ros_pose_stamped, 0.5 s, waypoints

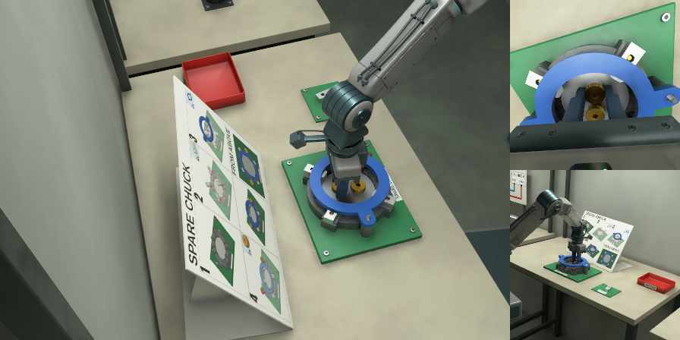R 610 60 46, 0 0 -100, 1 -100 0, 29. Base. Camera 781 741 938, 0 -64 -77, -100 8 -6
pose: {position: {x: 0.6104, y: 0.0602, z: 0.0461}, orientation: {x: 1.000, y: 0.005, z: 0.002, w: 0.001}}
gripper: {position: 0.0289}
base: {forward: 0.0000, left: 0.0000, turn_left: 0.000}

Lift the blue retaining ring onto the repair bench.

pose: {position: {x: 0.6104, y: 0.0599, z: 0.0493}, orientation: {x: 1.000, y: 0.005, z: 0.001, w: 0.001}}
gripper: {position: 0.0399}
base: {forward: 0.0002, left: 0.0000, turn_left: 0.000}
